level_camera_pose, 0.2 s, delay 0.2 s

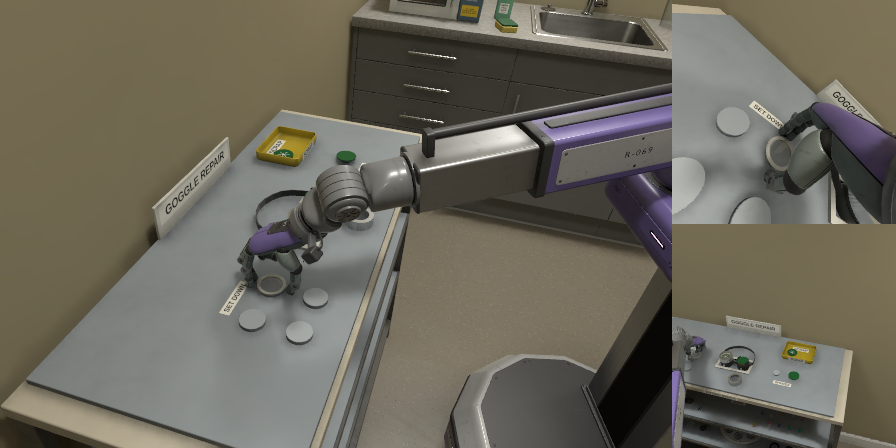R -81 600 623, 0 100 0, -96 0 29, 55, tips 15 12 122, 24 83 123, 6 83 123, -9 32 78, -18 32 70. Base. Camera 1467, 3 60 80, 100 -5 0
R480650406500600500404500529055t500500500i500500500m500500500r500500500l500500500 B500500500

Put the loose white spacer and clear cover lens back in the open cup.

R480650406500600500404500529031t500510500i500493500m500494500r500500499l501499500
